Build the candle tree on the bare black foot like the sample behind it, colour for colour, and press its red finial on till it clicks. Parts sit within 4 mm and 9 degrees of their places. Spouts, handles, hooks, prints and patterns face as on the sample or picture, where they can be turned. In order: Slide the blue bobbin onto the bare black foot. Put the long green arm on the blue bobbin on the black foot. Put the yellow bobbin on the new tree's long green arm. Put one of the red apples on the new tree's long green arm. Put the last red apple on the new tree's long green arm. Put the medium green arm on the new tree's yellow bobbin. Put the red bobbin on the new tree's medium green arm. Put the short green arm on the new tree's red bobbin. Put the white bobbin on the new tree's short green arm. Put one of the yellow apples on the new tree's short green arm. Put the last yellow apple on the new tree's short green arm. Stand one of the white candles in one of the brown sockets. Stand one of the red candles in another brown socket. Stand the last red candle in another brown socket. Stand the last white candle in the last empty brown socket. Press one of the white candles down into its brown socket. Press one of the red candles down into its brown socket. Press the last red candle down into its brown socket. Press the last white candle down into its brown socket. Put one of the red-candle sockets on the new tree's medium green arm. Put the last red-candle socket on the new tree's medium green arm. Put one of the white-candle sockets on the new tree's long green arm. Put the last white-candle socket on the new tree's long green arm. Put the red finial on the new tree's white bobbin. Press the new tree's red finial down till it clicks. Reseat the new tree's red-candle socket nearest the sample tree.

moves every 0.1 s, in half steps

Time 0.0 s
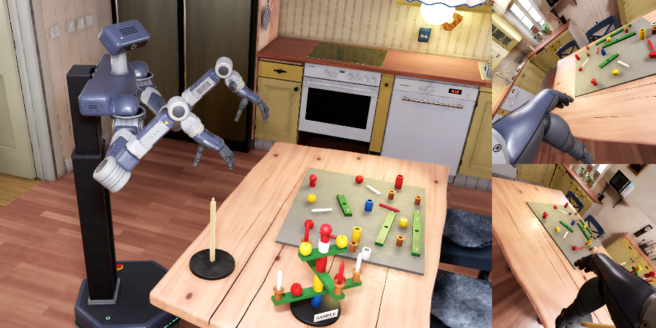C526 R482694640500600500599500510096t515488623i521606624m504606625r487607622l472604602e403694614 L514689731500600500401500490096t515512623i521394624m504394625r487393622l472396602e434692733

R497498502 L497498502
R497494502 L497494502
R497480502e500484500 L497482502e500482500
R498464504e500466500 L497466502e500466500
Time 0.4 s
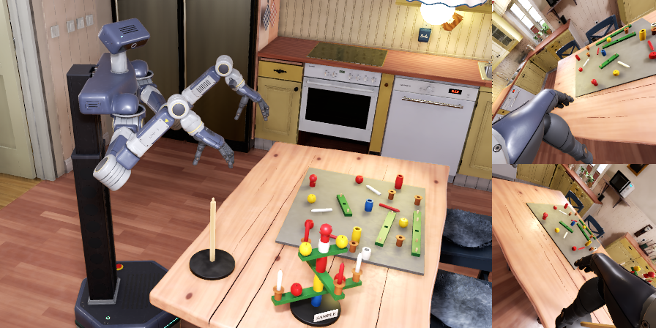C526 R482691640500600500599500510096t515488623i521606624m504606625r487607622l472604602e403692614 L514686731500600500401500490096t515512623i521394624m504394625r487393622l472396602e434691733

R498454504e503456501 L497454502e501456502
R497446502e504452500 L497446502e504450502
R498448501e503454501 L498448504e503450501
R498454501e502458499 L498454504e500454500
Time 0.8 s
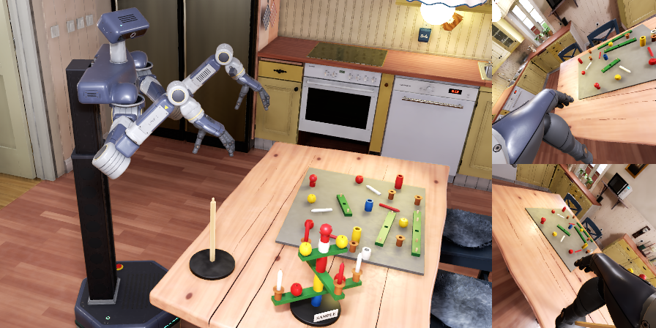C526 R482680640500600500599500510096t515488623i521606624m504606625r487607622l472604602e403681614 L514675731500600500401500490096t515512623i521394624m504394625r487393622l472396602e434680733

R497462502e500464500 L498462501e500462500
R497464502e500466500 L498464501e501466502
R497464502e500466500 L497464502e501466502
R497470502e498472501 L495472503e497470499
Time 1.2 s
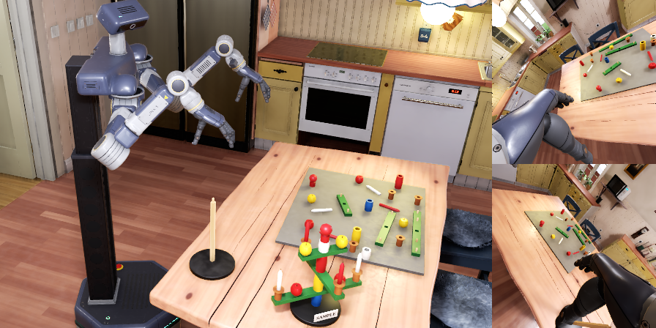C526 R482672640500600500599500510096t515488623i521606624m504606625r487607622l472604602e403673614 L514667731500600500401500490096t515512623i521394624m504394625r487393622l472396602e434672733

Re497482502 L497486502
hold
hold
hold
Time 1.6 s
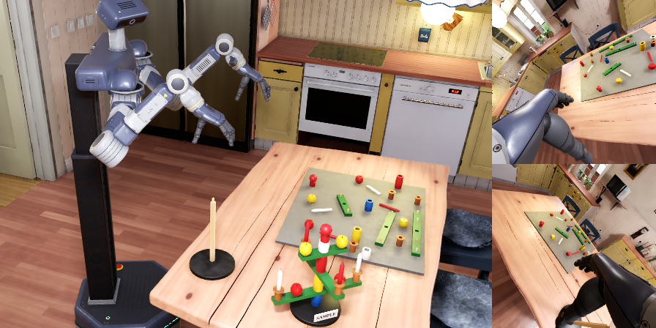C526 R482672640500600500599500510096t515488623i521606624m504606625r487607622l472604602e402671614 L514667731500600500401500490096t515512623i521394624m504394625r487393622l472396602e433670732

hold
R498496504
B504502498
B511507493
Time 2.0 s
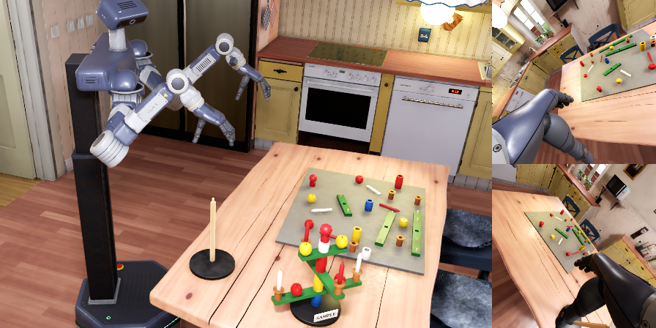C526 R482671640500600500600500510096t515488623i521606624m504606625r487607622l472604602e403671614 L515666731500600500400500490096t515512623i521394624m504394625r487393622l472396602e434669733

B520513488
B528518483
B535523479
B541526476
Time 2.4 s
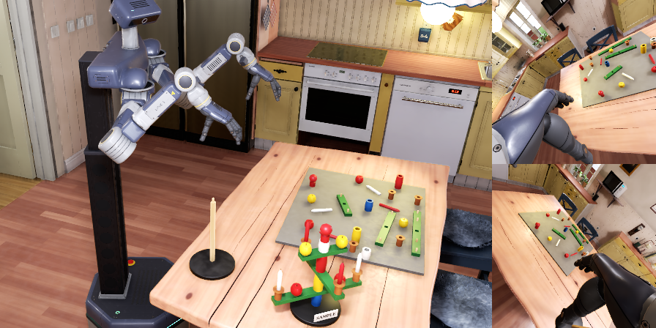C526 R488671643500600500600500505096t515488623i521606624m504606625r487607622l472604602e408670621 L525666733500600500400500495096t515512623i521394624m504394625r487393622l472396602e445669739

B547529472
B551532469
B554534467
B556534467
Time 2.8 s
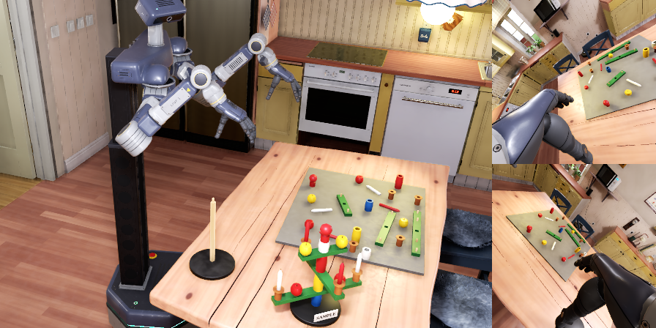C526 R502672649500600500600500494096t515488623i521606624m504606625r487607622l472604602e418671635 L548667735500600500400500506096t515512623i521394624m504394625r487393622l472396602e465669748

B557534467
B556534467
B554533468
B550531470
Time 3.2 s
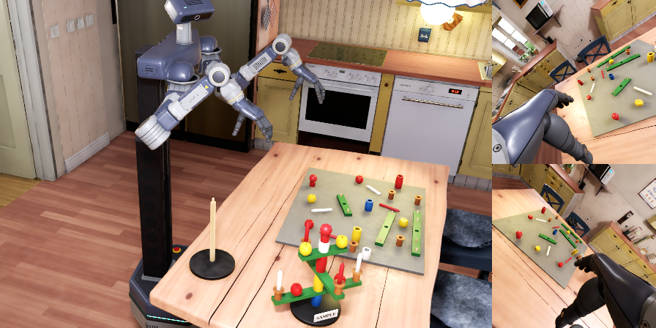C526 R516672654500600500599500484096t515488623i521606624m504606625r487607622l472604602e430671648 L570667734500600500401500516096t515512623i521394624m504394625r487393622l472396602e489669755

B545529473
B539525476
B533521480
B525516484
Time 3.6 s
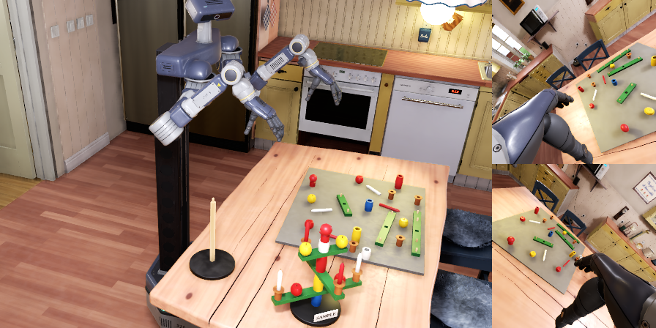C526 R524672656500600500598500478096t515488623i521606624m504606625r487607622l472604602e440671657 L584667733500600500402500522096t515512623i521394624m504394625r487393622l472396602e507669760

B517511489
B509506495
hold
hold
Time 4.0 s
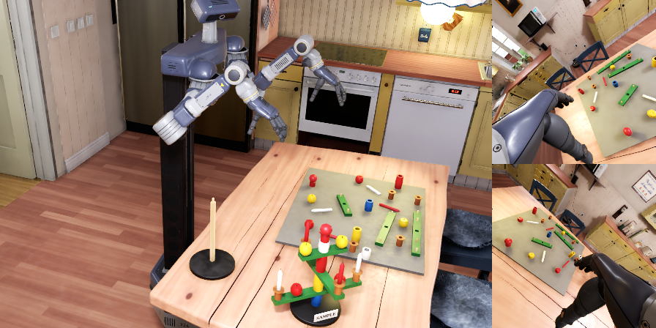C526 R527672657500600500597500476096t515488623i521606624m504606625r487607622l472604602e442671660 L588667732500600500403500524096t515512623i521394624m504394625r487393622l472396602e512669761

hold
hold
hold
hold
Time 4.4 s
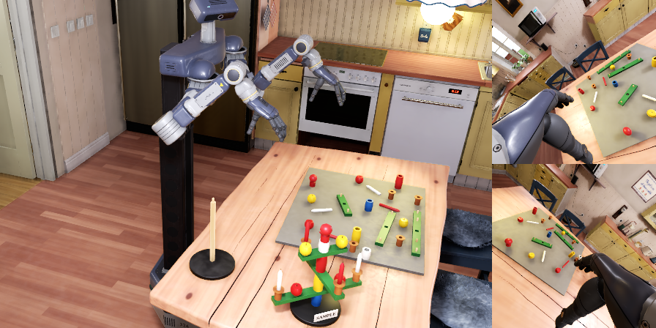C526 R527672657500600500597500476096t515488623i521606624m504606625r487607622l472604602e443671659 L588667732500600500403500524096t515512623i521394624m504394625r487393622l472396602e512669761

Rr500499500 L498498504
Ri501500500m501500500r500480501l501492504
Ri502500500m502500500r501448487l503463506
Ri502500500r502438457l507439486
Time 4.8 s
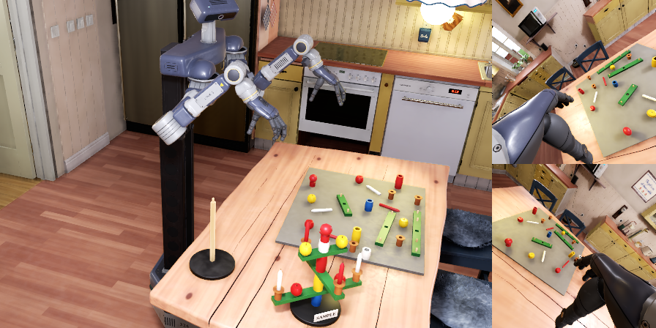C526 R527671657500600500597500476096t515488623i523605624m505606625r488567616l474579609e443671659 L587666732500600500403500524096t515512623i521394624m504394625r487393622l472396602e512669761

Rr502459447l506447460
Rl504474456
Rr501499488l500497474
Rr500500498l500500492
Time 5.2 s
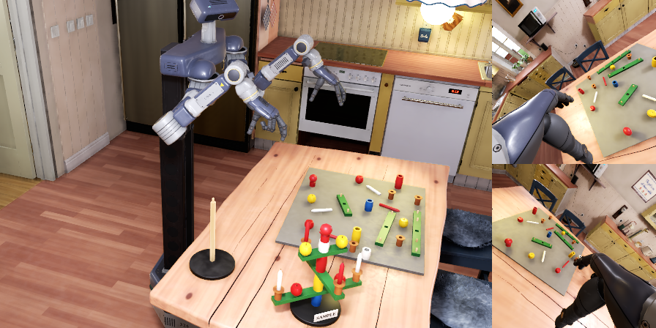C526 R527672657500600500597500476096t515488623i523606624m506606625r490540570l478539564e443671659 L588667732500600500403500524096t515512623i521394624m504394625r487393622l472396602e512669761

R499500503t500504501i500493501m500496500r500500497l501501495 L496496505
R518512506503506498500t500512501i500485501m500488500 L492482517500496496500
R538526509508512498500i501486501m500488500 L487466536498490492500
R561542512510518497500t500513500i501489500m500488500l500500499 L480460564496484486500
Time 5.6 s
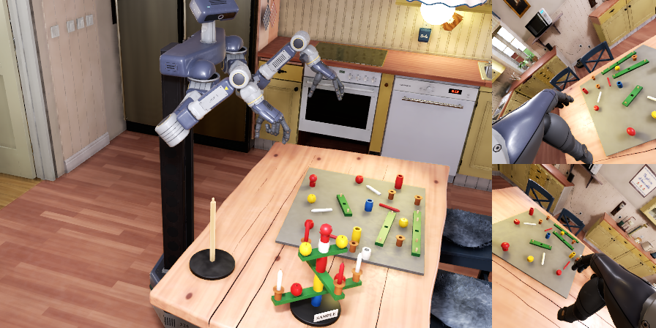C526 R533676658501600504595500470078t515499624i524591626m506595625r490540567l479539560e446672659 L586662737504600499402504519096t515512623i521394624m504394625r487393622l472396602e511669760

R578552513511524495500t500512500i500489500m500488500 L475460586497476480500
R587556515513526494500t500513500i500489500m501488500e552520494 L469464596498474478500e478530499
R588558517513526494500t500512500i500490500m501488500e553522496 L465466601500472477500e467520496
R587558515512526493500t500504500i500495500m500495500e557528501 L465470603501472478500e470520497
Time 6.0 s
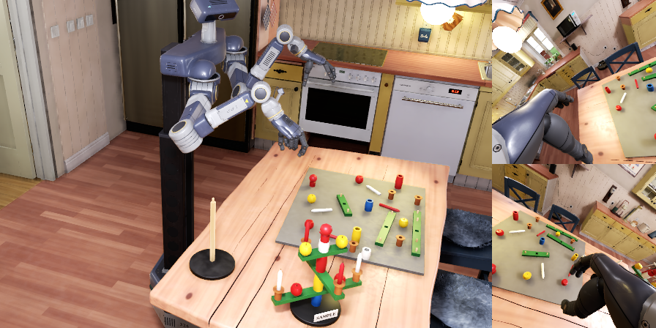C526 R553689661506599514588501452050t515514624i524578626m507580625r490540566l479539560e457677657 L580654758522598500402522499096t515512623i521394624m504394625r487393622l472396602e506675760

R587558515513526490500t500503500m500495500e557530505 L466474602503472477500e488526503
R587560515513526490500t500499500i500499500m500499500 L468476601504470476500e500532507
R587560515511526491500t500508499i500495499m500495499r500500498l500500499 L468478601505470478500e505532509
R588558517510526489500t500502500i500499500m500499500r500500499l501500500 L468478601507470477500e509530511
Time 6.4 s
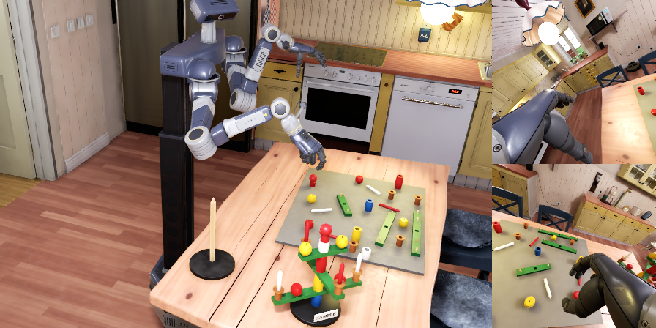C526 R573702663516596521577501436042t515518624i524574625m506576625r490540565l479539559e470683659 L574649780538592508410538479096t515512623i521394624m504394625r487393622l472396602e505682761

R588558517510526489500t500509499i500496499m500495499l500500499 L469478603507470477500
R587560515511526487500t500499500i500502500m500501500r500500501l500500501 L468480601510472478500
R587560515511526487500i500502500 L470482600511472479500
R585560516509526488500e563526530 L470482600511470479500
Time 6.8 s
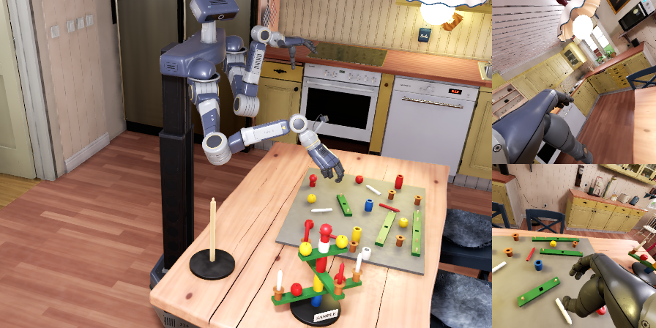C526 R593716667529593525564501423042t515519624i524575625m506576625r490540566l478539560e484691664 L569644802549584523425555464096t515512623i521394624m504394625r487393622l472396602e508688764

R587560515508528486500e564520531 L470482600513470478500
R587558515508528486500 L469484599514470480500
R585558516508526486500 L470484598515470482500
R582556516506526487500 L471486595516472483500
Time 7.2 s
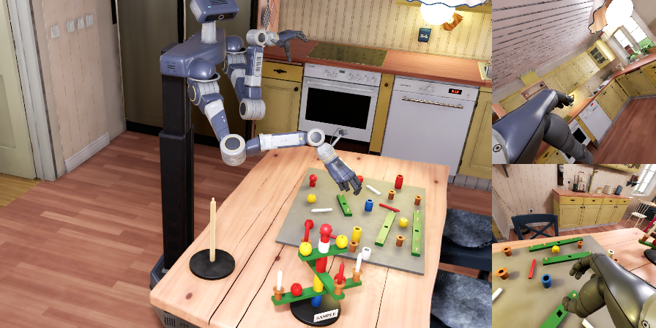C526 R613729669542588523547501412043t515518624i524576625m506577625r490540566l478539560e498695672 L563640824554572543443569455096t515512623i521394624m504394625r487393622l472396602e515693769

R578554516506524487500 L474488588514474484500e523522523
R559540513503518489500 L479490569512480488500e519518519
R537526508502514492500 L484492547509486492500
R518512503501508495500 L490494525
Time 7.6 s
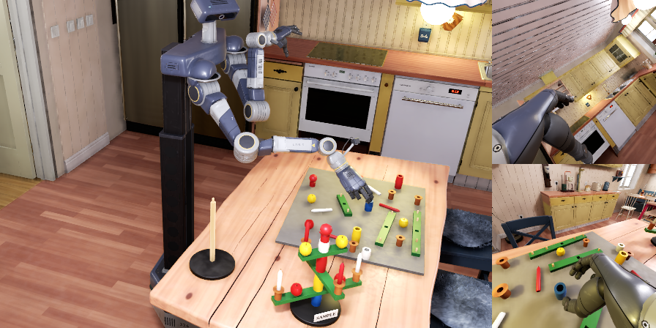C526 R625737671550584520536501407043t515518624i524576625m506577625r490540566l478539560e509697681 L559638838553564555455577454096t515512623i521394624m504394625r487393622l472396602e520697773

hold
hold
L498500501
hold
hold
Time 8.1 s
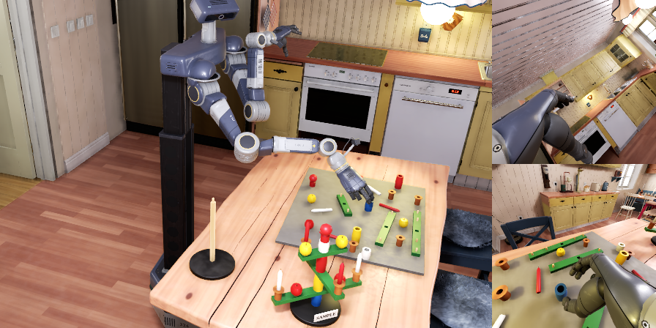C526 R625737671551584520536500407043t515518624i524576625m506577625r490540566l478539560e510697681 L559638838553564555455577454096t515512623i521394624m504394625r487393622l472396602e520697773

R498496504 L499500505
hold
L496500505
hold
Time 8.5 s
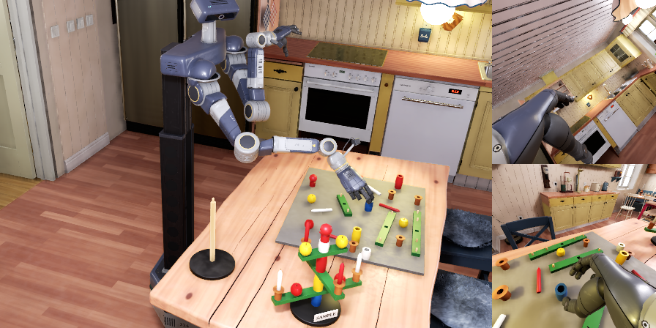C526 R625737671551584520536500407043t515518624i524576625m506577625r490540566l478539560e510697681 L559638838553564555455577454096t515512623i521394624m504394625r487393622l472396602e520697773

R498496504
hold
R506508506
R519524512
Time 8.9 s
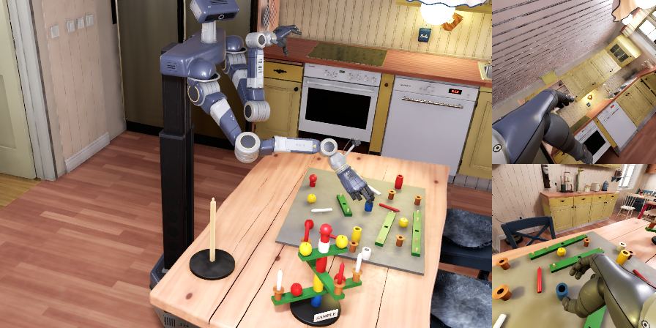C526 R626739672551584520536500407043t515518624i524576625m506577625r490540566l478539560e511697682 L559638838553564555455577454096t515512623i521394624m504394625r487393622l472396602e520697773

R524536513
R522540513499502498500
R515540510
R509534506e520496521
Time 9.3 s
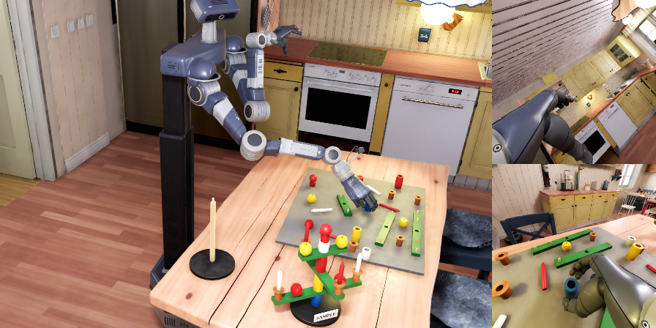C526 R631748674551584519535500406043t515518624i524576625m506577625r490540566l478539560e516698688 L559638839553564555455577454096t515512623i521394624m504394625r487393622l472396602e520697773

R503522505
R499508503
hold
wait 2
Rt500508500i500492500m500492500
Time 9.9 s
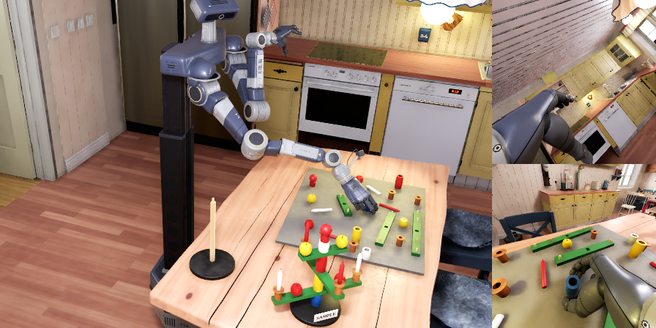C526 R632750674551584519535500406043t515518624i524576625m506577625r490540566l478539560e517697689 L559638838553564555455577454096t515512623i521394624m504394625r487393622l472396602e520697773

Rt500511500i500488500m500489500
Rt500511500i500488500m500489500
Rt500501500i500499500m500499500l501500499
Rt500506499i499499499m500498499r500501498l501500498
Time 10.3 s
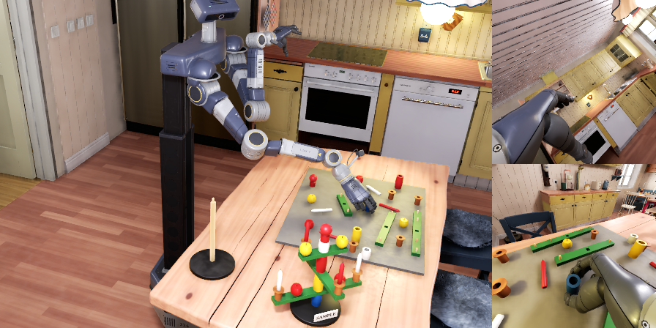C526 R632750674551584519535500406025t515526624i524565625m507568626r490540566l479539560e517697689 L559638838553564555455577454096t515512623i521394624m504394625r487393622l472396602e520697773

Rt501514496i499496498m499494497r500500497l501500497
Rt501517495i499493498m499491497r500500497
Ri499493498r500500497l500500497
Rt501516496i499491498m500489497r500500497
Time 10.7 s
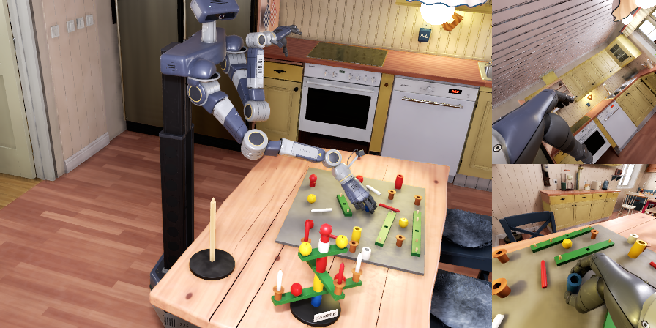C526 R632750674551584519535500406022t516529623i523565625m506568625r490540563l479539557e517697689 L559638838553564555455577454096t515512623i521394624m504394625r487393622l472396602e520697773

Rr500500497l501500498
Rt500516495r500500497l501501498
hold
Ri499493498m500491497r500501497l500500498
